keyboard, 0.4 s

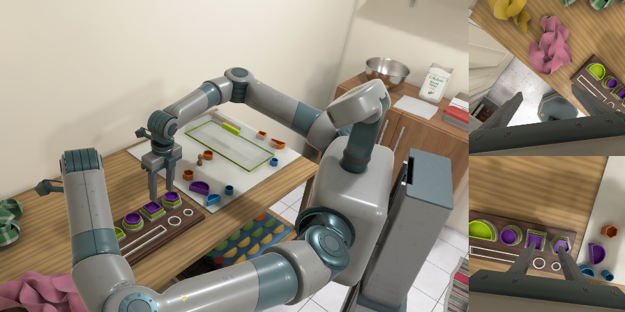R -135 928 1072, -1 100 0, 62 0 78, 60. L -239 797 678, 1 100 0, -13 0 99, 128. Base. Camera 1023, 6 58 81, 99 -11 0

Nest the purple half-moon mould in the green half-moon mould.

R> d61 f11 w64 q9
